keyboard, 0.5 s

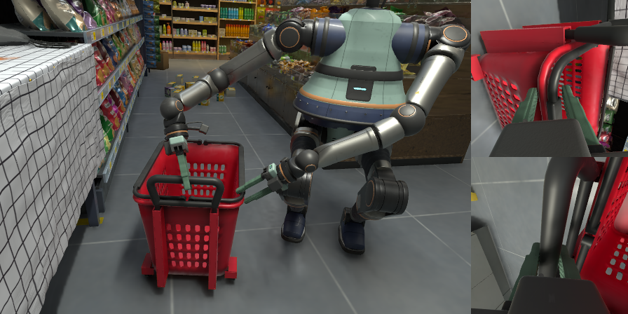R -113 457 792, 26 83 -49, 0 51 86, 23. L 53 523 863, -77 62 13, -63 -78 0, 34. Camera 895, 2 41 91, 100 -5 0

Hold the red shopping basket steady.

R> d1 r3 s1 z34 L> z26
